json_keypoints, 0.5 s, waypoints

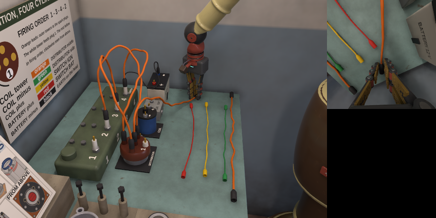R 191 -586 822, -12 -4 -99, 26 -97 1, 16. Base. Camera 969 184 1471, -51 -65 -55, -78 62 0
{"arm": {"points": [204.8, -580.8, 941.1, 186.3, -567.9, 821.8, 195.7, -603.1, 822.2]}, "base": [0.0, 0.0, 0.000]}

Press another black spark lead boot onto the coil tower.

{"arm": {"points": [205.0, -579.8, 944.1, 187.1, -570.2, 825.0, 194.6, -598.2, 825.1]}}
